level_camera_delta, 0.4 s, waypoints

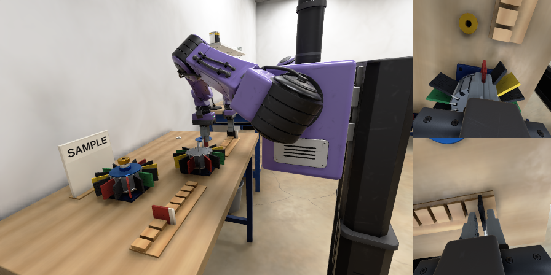R 126 318 1197, 0 100 0, 35 0 94, 19. L -25 274 889, 0 100 0, 94 0 -35, 5. Base. Camera 1231, -2 29 96, 100 7 0

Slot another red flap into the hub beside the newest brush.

R500512500500500500500 L500527499500500500495 B500500500
